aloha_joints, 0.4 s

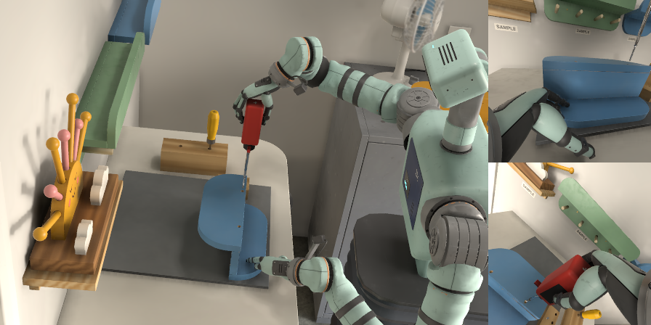R joints 80 51 -34 116 120 -141 122, 465 -130 334, -1 5 -100, 100 1 -1, 36, tips 12 15 104, 17 63 105, 3 63 105. L joints 4 23 -34 126 25 -60 90, 386 29 34, 15 -76 -64, -99 -17 -3, 52, tips 13 5 105, 13 -83 106, 5 -37 63. Torso joints 283. Base. Camera 479 1256 1174, 0 -82 -57, -99 -7 11
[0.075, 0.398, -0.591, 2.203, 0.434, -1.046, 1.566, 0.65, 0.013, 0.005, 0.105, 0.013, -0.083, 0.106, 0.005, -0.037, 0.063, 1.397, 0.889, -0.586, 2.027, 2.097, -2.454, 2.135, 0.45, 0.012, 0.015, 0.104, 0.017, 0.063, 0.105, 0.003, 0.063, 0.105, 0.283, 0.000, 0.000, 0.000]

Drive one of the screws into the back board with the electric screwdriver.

[0.081, 0.396, -0.592, 2.187, 0.459, -1.066, 1.576, 0.47, 0.013, 0.004, 0.105, 0.007, -0.073, 0.106, 0.005, -0.037, 0.063, 1.391, 0.904, -0.613, 2.036, 2.054, -2.396, 2.104, 0.26, 0.015, 0.044, 0.095, 0.017, 0.043, 0.100, 0.004, 0.053, 0.102, 0.283, 0.000, 0.000, 0.000]
